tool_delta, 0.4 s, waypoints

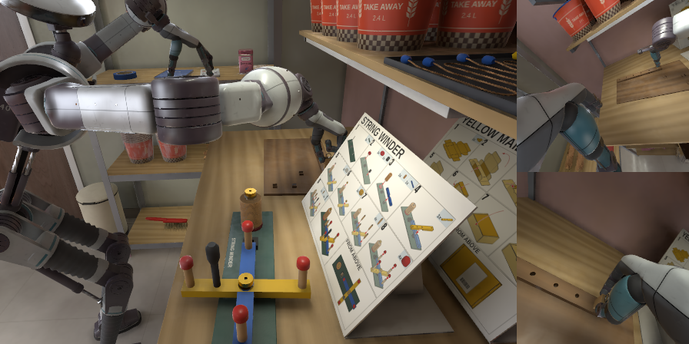R 218 444 924, 1 100 0, 100 -1 -8, 4, tips 21 41 153, 24 77 154, 9 54 86. L -248 203 1147, 0 100 0, -91 0 -41, 119, tips 21 14 152, 30 -130 154, 6 -130 154. Camera 1406, -1 47 88, 100 2 0

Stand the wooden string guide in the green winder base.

R499500489500500500496t502520494i503481494m500500495
